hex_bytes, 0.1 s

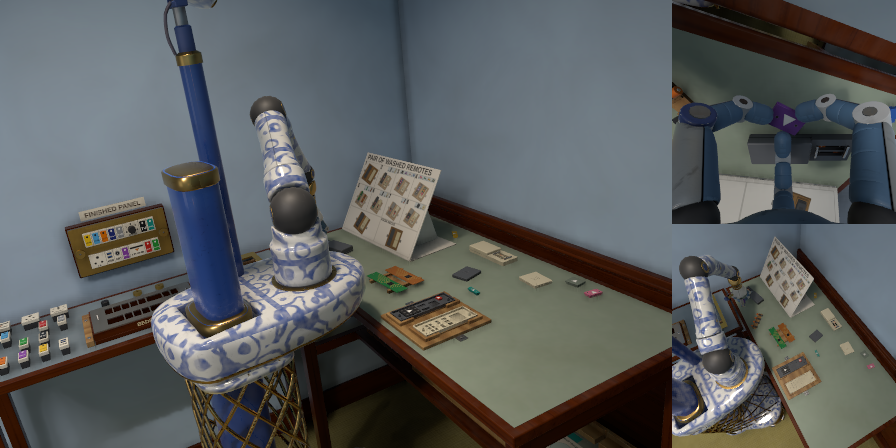R -167 711 1774, 0 100 1, -22 -1 98, 26, tips 0 -20 132, 19 10 133, -20 10 133. Base. Camera 760, -4 34 94, 99 13 0

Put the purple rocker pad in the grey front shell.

77C6B07F180380C7DFEB4800800800800800800800800800800800800
